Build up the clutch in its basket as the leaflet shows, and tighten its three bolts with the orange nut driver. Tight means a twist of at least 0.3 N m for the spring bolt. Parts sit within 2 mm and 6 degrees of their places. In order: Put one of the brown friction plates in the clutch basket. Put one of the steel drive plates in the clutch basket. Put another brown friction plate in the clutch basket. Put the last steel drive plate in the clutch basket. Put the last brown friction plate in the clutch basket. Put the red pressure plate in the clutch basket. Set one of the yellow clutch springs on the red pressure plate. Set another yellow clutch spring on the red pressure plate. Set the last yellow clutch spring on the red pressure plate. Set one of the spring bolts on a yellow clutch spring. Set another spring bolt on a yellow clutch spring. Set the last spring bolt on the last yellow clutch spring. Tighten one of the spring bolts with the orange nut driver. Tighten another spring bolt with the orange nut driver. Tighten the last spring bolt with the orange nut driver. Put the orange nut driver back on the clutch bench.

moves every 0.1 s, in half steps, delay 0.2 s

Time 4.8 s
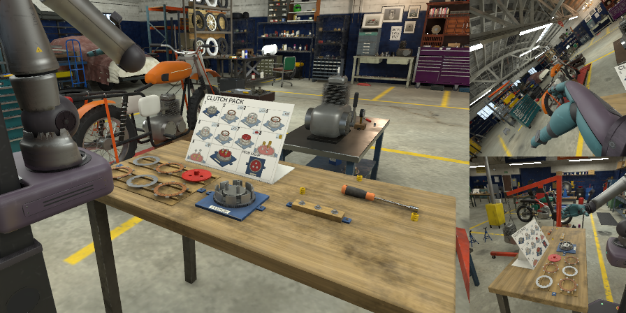C519 R396504525410510543541484590096t515488623i521606624m504606625r487607622l472604602e392452424

R501450498e504442507
R501464498e507450512
hold
hold
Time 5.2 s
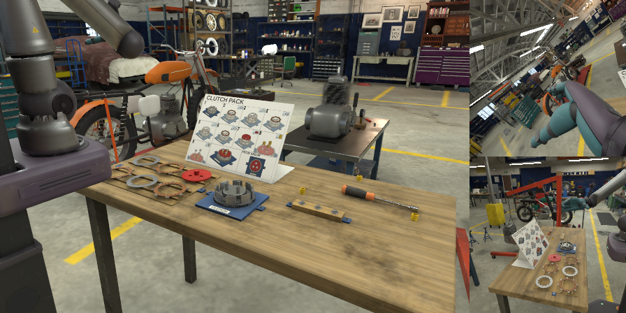C519 R396495525410510543541484590096t515488623i521606624m504606625r487607622l472604602e393443424

hold
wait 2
R502500499
R503508505496502501500
R502520513489504503500
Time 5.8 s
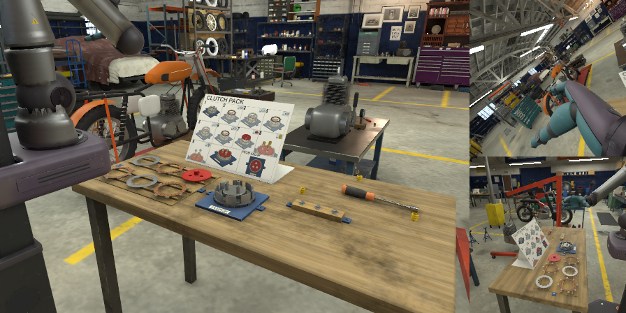C519 R396494525410510543541484590096t515488623i521606624m504606625r487607622l472604602e393439425

R504538522480508504500
R503560532472510504500
R503582538463514504500
R500604542455518503500
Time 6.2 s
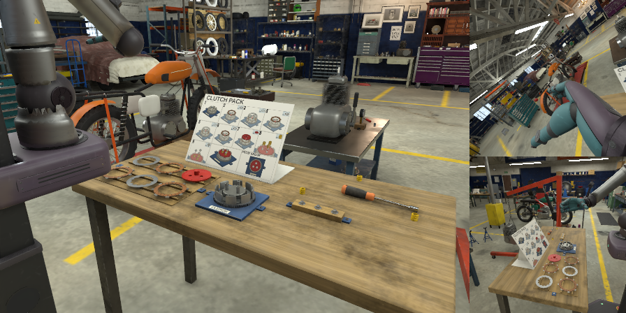C519 R397498528411511544543490590096t515488623i521606624m504606625r487607622l472604602e394439427

R498624541448520501500
R497644537440524499500e514502565
R502662528433528495500e503504574
R513682514425538492500e492508585
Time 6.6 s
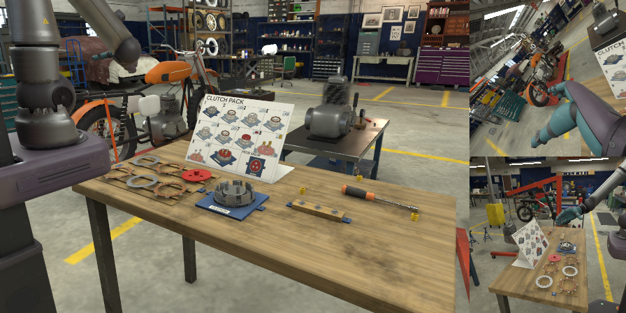C519 R397515535415521548551513585096t515488623i521606624m504606625r487607622l472604602e398438433

R532698499417550490500e478514596
R555698477416562488500e467520599
R577688452416572481500e452526598
R591670427420578474500e439530593
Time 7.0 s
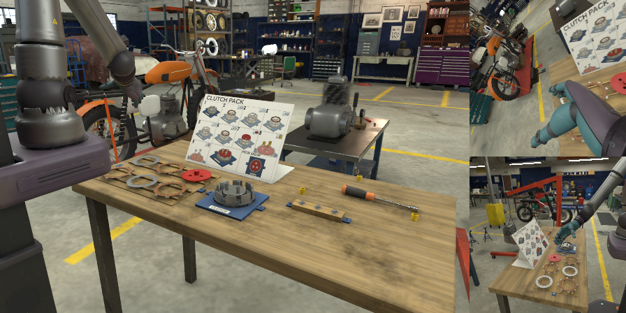C519 R400544538426543552567542561096t515488623i521606624m504606625r487607622l472604602e398439447

R598642408427580466500e427534585
R600610394435578460500e418538574
R596578388444574456500e413542562
R589546391453568453500e412542551
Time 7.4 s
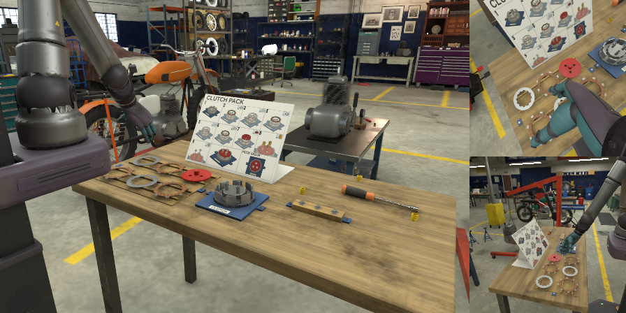C519 R415573527456574552588547507096t515488623i521606624m504606625r487607622l472604602e390444462

R579520400464560454500e416540538
R565502413471552456500e423538529
R553490428478542462500e434534520
R540486443484534468500e446528513
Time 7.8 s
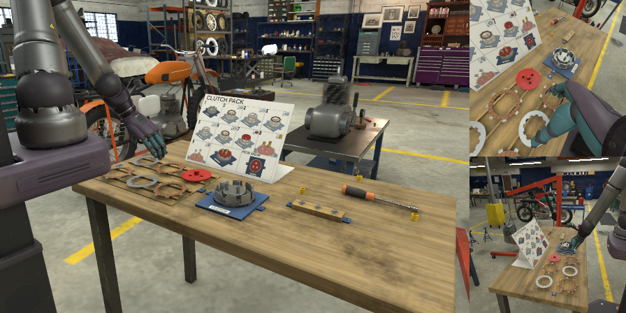C519 R430581510493592539591522464096t515488623i521606624m504606625r487607622l472604602e377450471

R526486460490524476500
R516490475
hold
R504498493499502498500
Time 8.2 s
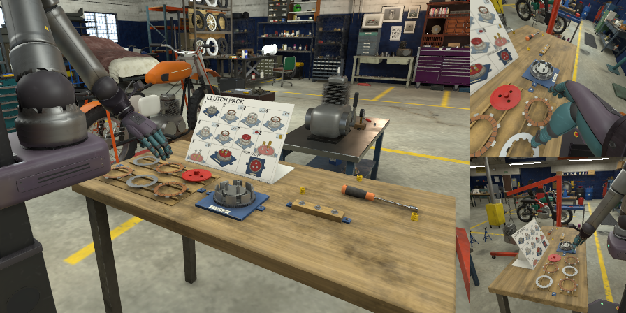C519 R437580501515594530585503447096t515488623i521606624m504606625r487607622l472604602e368455474

hold
R501500498
hold
hold
hold
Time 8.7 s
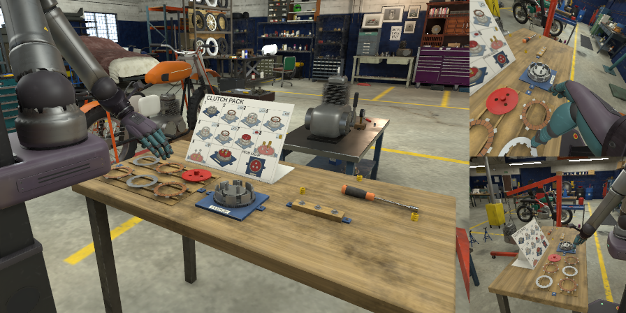C519 R438579500518594529584501446096t515488623i521606624m504606625r487607622l472604602e366456474

hold
R503498497
hold
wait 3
Rm500499500
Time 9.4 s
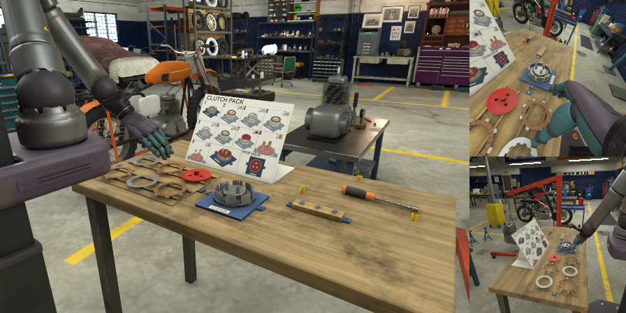C519 R438579500518594529584501446096t515488623i521606624m504606625r487607622l472604602e366455474

Ri498500500m500485500r500492501l500499501
Ri496500500m500453485r500462496l502480507
Ri495500500m501445465r502437471l505448498
Rm502459453r502447450l507438471
Ri498500500m502483465r502475452l505460452
Rr501496474l502487464
